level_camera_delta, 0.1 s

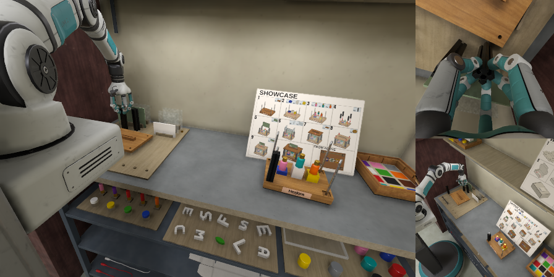R -429 364 974, 0 100 0, -68 0 73, 19, tips 0 -20 147, 18 -4 145, 8 14 146, -7 15 146, -17 -4 146. Base. Camera 486, 3 46 89, 100 -6 0

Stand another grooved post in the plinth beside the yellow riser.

R500496499500500500485t500516492i484502491m494485491r504484492l519505489 B500500500
